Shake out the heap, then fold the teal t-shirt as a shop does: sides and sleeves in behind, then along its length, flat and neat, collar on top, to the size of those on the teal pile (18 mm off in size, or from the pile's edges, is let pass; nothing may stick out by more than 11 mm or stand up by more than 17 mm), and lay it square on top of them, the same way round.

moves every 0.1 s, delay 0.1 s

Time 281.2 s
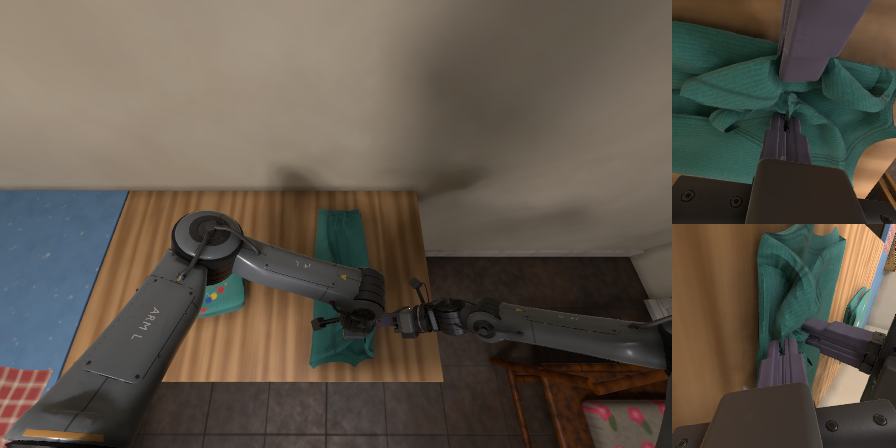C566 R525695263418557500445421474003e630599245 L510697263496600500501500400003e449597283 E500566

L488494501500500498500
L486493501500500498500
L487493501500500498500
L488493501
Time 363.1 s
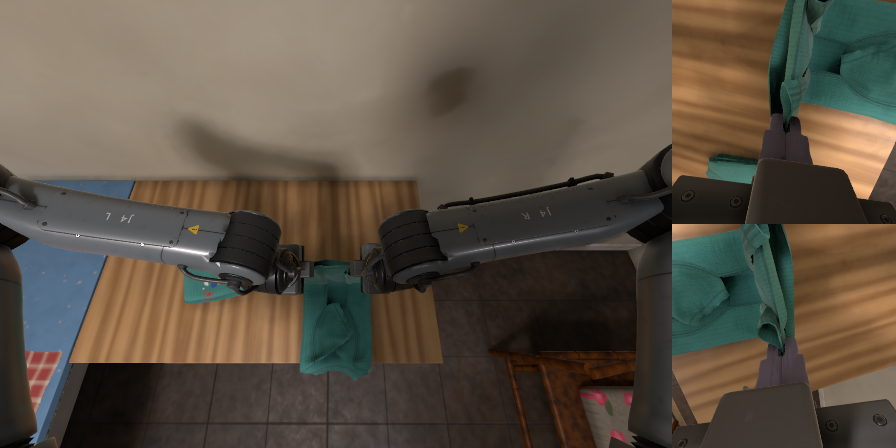C566 R515652291486596524500476597004e593558283 L481651290514596524501524403004e403559280 E500566

R500500517e502497499 L500500516 B483500500
R500500517 L500500516 B483500500
R500500516 L499500517 B484500500
R500500516 L500500517 B484500500
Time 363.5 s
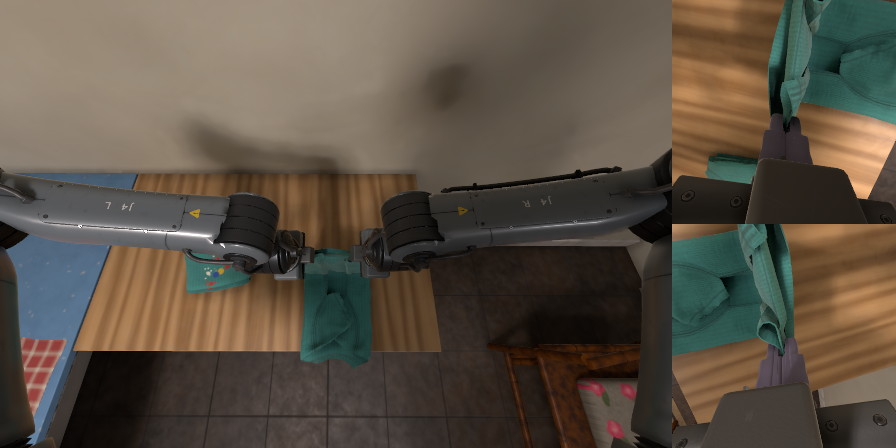C566 R515651298486596524500476597004e593557283 L481651297514596524501524403004e403558280 E500566

R500500516 L500500516 B484500500
R500500516 L500500516 B484500500
R500500516 L500499516 B484500500
R500500516 L500499516 B485500500
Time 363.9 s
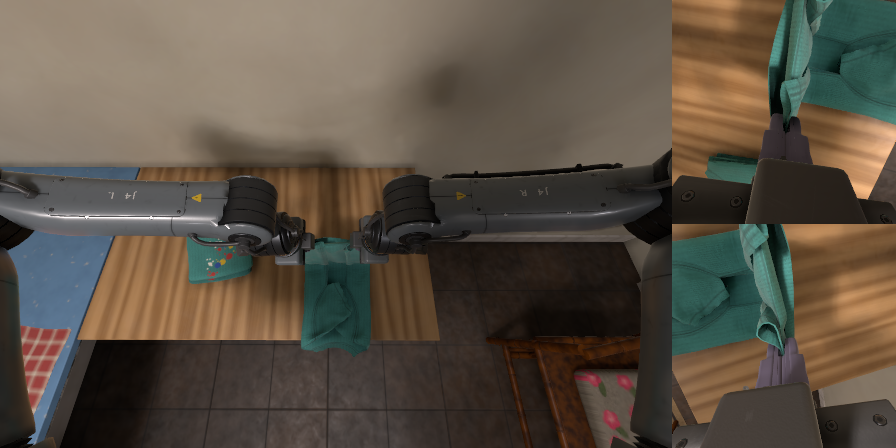C566 R515651305486596524500476597004e593558283 L481651304514596524501524403004e403558280 E500566

R500500515 L500500514 B485500500
R500499514 L500500514 B486500500
R500500513 L500500513 B487500500
R500500513e496497501 L500500513 B487500500
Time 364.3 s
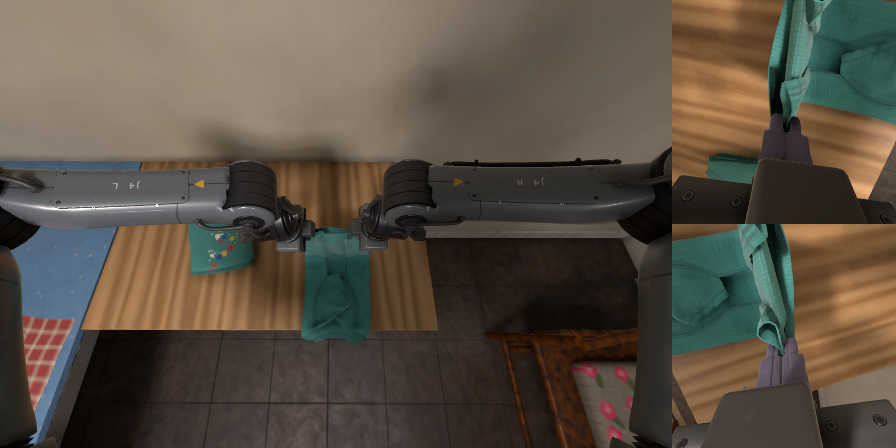C566 R515651312486596524500476597004e593558283 L481651311514596524501524403004e404559281 E500566

R499499512 L500500512e503497501 B488500500
R500500511 L500500511 B489500500
R500500511 L500499511 B490500500
R500500509 L500500509 B491500500
